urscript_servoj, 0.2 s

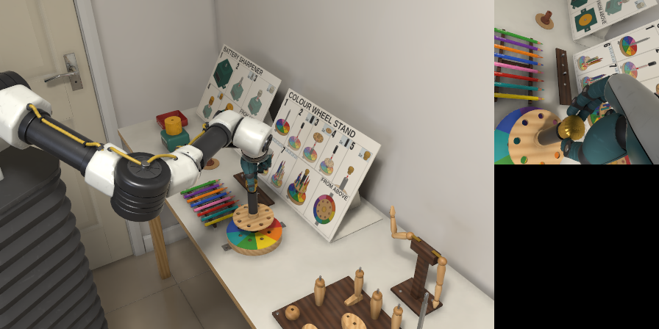R joints -6 71 97 88 -53 -29, 419 -484 989, -1 0 -100, 87 50 -1, 27, tips 14 26 125, 24 68 126, 6 69 126, -10 40 66, -22 39 60. Torso joints 451. Base. Camera -479 -1055 1746, 70 45 -55, 52 -86 -5
servoj([-0.1070, 1.2460, 1.7011, 1.5280, -0.9292, -0.5078])
rq_move(182)
set_thumb([0.014, 0.026, 0.125])
set_index([0.024, 0.068, 0.126])
set_middle([0.006, 0.069, 0.126])
set_ring([-0.010, 0.040, 0.066])
set_little([-0.022, 0.039, 0.060])
set_torso([0.451])
set_base([0.000, 0.000, 0.0000])

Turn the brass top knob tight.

servoj([-0.3081, 1.3722, 1.8079, 1.3406, -0.6718, -0.0619])
rq_move(222)
set_thumb([0.014, 0.028, 0.124])
set_index([0.023, 0.065, 0.125])
set_middle([0.007, 0.066, 0.126])
set_ring([-0.010, 0.040, 0.067])
set_little([-0.021, 0.039, 0.060])
set_base([0.000, 0.000, -0.0004])
